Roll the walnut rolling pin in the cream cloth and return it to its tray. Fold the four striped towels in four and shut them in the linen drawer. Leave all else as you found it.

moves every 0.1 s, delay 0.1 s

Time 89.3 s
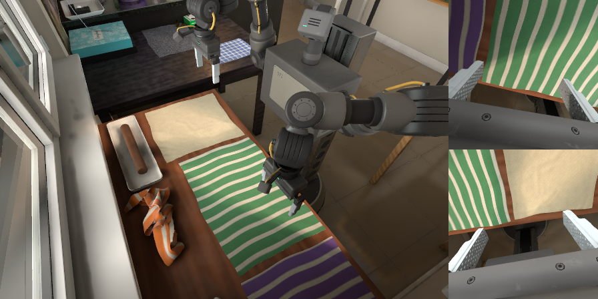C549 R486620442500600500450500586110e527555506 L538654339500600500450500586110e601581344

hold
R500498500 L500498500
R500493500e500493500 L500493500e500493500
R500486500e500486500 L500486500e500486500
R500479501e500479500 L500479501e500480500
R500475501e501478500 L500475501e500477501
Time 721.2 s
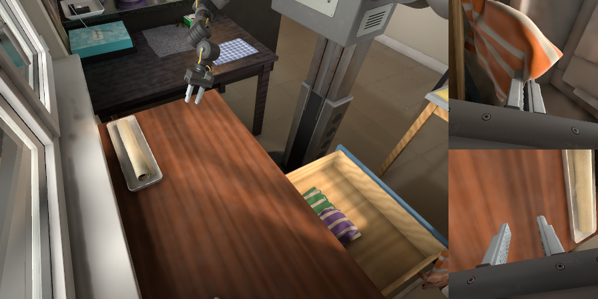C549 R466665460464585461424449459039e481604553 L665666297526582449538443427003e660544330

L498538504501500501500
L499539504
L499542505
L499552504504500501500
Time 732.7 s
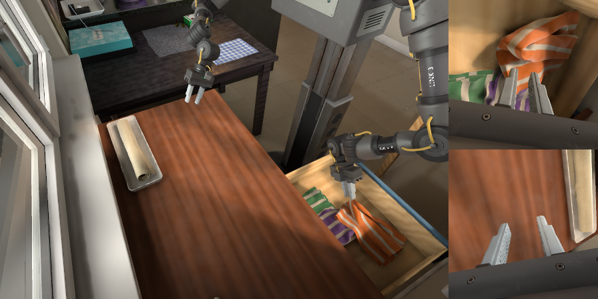C549 R465665460464585461424449459039e480603553 L622712372527581448537441428017e640615358

L500482500511500505500
L500479500512500506500
L499479500512500506500e520472482
L499482499510500506500e517474485
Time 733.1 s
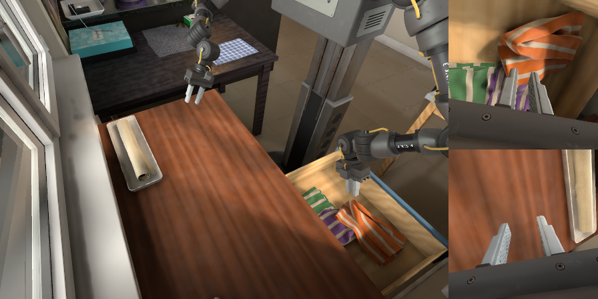C549 R466665460464585461424449459039e480603553 L622705372520590460541456420017e646606350

L500488499508500504500e511480488
L500494500505500503500e504488492
hold
hold
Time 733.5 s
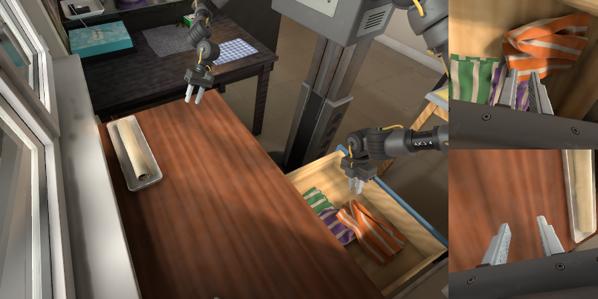C549 R466665460464585461424449459039e480603553 L622701372515594469543466417017e651597345

hold
L500500499500496501500
L501501499501492502503
L502503498502489503500
L503505497502487503503
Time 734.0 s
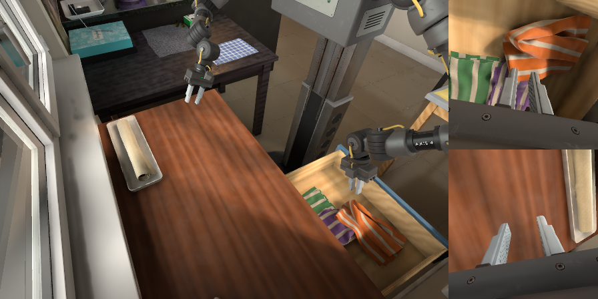C549 R465665460464585461424449459039e480603553 L622701371515594471548467419019e652597346

L503507495502485504500
L503508495502484504500
L503508494502483505500
L504509495503482505503
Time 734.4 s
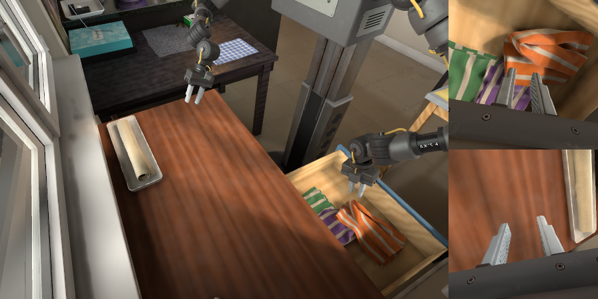C549 R465665460464585461424449459039e480603553 L623703370516596477565472429022e654596346

L505510494503482505500
L505511493503481505500
L506511493503480505500
L505511493503480505504
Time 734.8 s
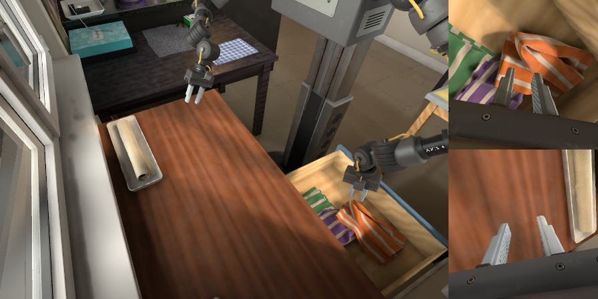C549 R465665460464585461424449459039e480603553 L625707367514598484582479447025e656595347

L505511493502481505500
L505511493502481506500
L505510493502481506500
L505509493503482505503
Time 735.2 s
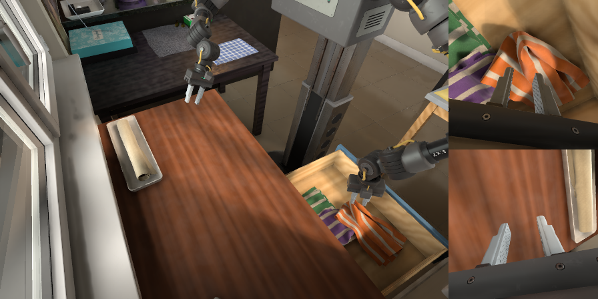C549 R465665460464585461424449459039e480603553 L627712365510599491595487471029e658594347

L504508494503483505500
L504508494502484504500
L503507496502485504500
L502506497502486504504
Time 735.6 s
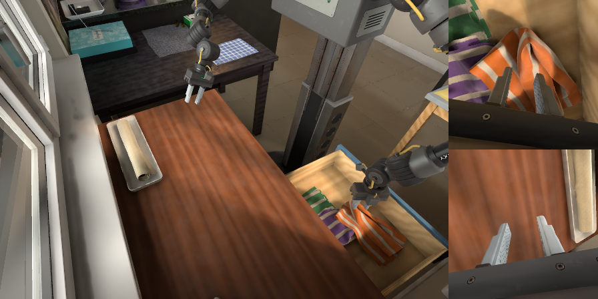C549 R465665460464585461424449459039e480603553 L629716362505600497600495495032e660593348

L502504498502488503500
L501502499501490503500
L500501499501494502500
hold
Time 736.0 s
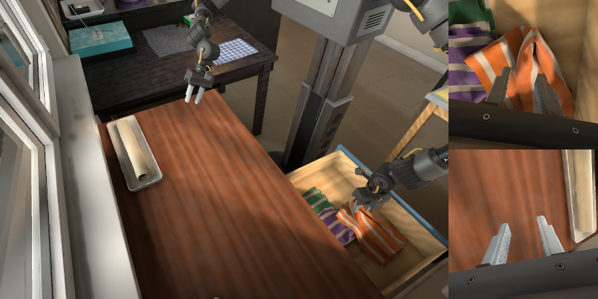C549 R466665460464585461424449459039e480603553 L629717361501600500599499512036e661593349

hold
hold
L500504500
L500509500500500500497
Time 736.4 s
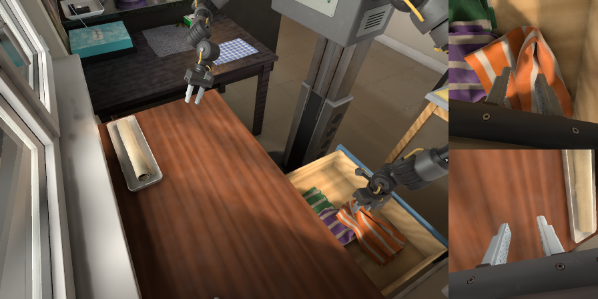C549 R465665460464585461424449459039e480603553 L630718361500600500599500514036e662593350

L501515501
L501518500
L501518500499500500500
L500517500
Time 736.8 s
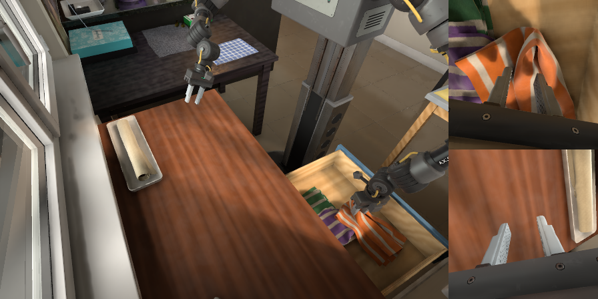C549 R466665460464585461424449459039e480603553 L630724361500600500599500514033e660597352

L501514500
L500511500
L500508500
L500506500
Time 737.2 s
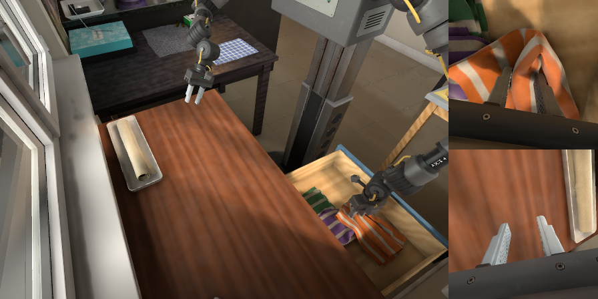C549 R466665460464585461424449459039e480603553 L630729361500600500599500514033e658602355

hold
hold
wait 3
L500500500500499500490
L500500500500499500490
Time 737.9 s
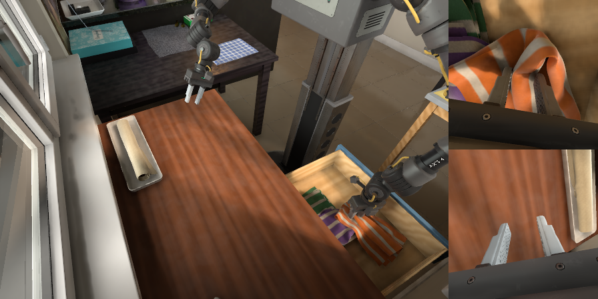C549 R465665460464585461424449459039e480603553 L630730361500600500599500514033e658603356

L500500500501500500490
L500500500500500500490
L500500500500500500500
hold
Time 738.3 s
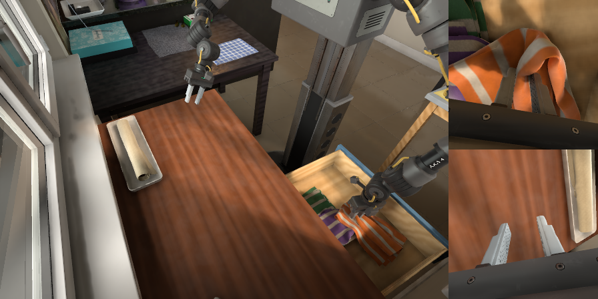C549 R465665460464585461424449459039e480603553 L630730361500600500599500515016e658603356

hold
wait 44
L500500500500500500492
L500499500
L500499500500500500494
